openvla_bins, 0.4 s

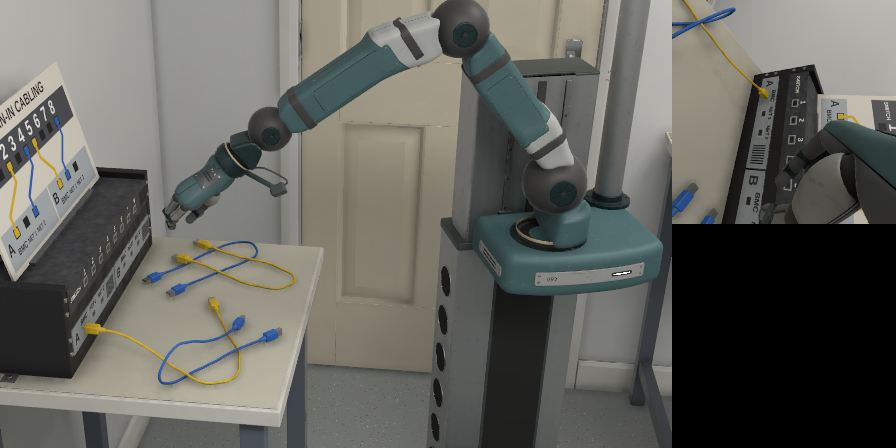R -272 -5 1785, -42 53 73, -72 29 -63, 11, tips 15 28 124, 15 66 125, 6 44 74. Base. Camera 949, 1 -90 -44

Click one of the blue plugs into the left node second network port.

128 128 128 128 129 128 30 128 128 128 128 128 128 128 128 128 229 119 91
